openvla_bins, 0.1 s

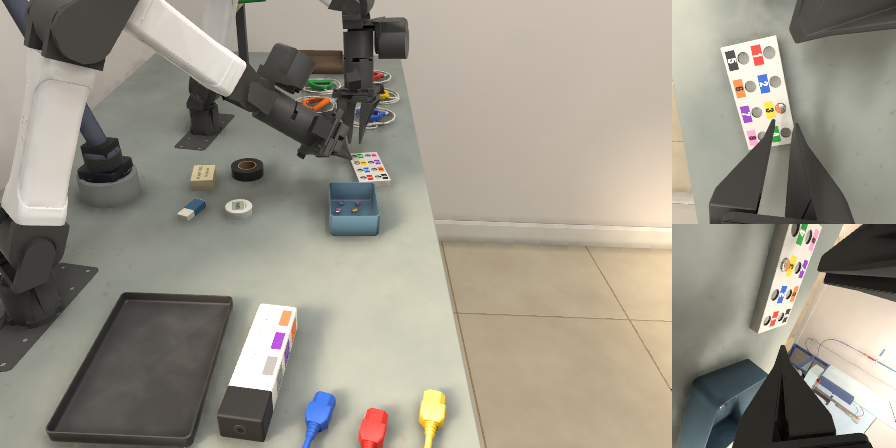R 19 -122 964, 81 40 44, 41 -91 8, 0. L 37 -167 1028, 3 94 34, -97 -6 24, 17. Camera 495, 2 -83 -55

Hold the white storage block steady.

128 128 128 128 128 128 2 128 129 128 130 125 129 59
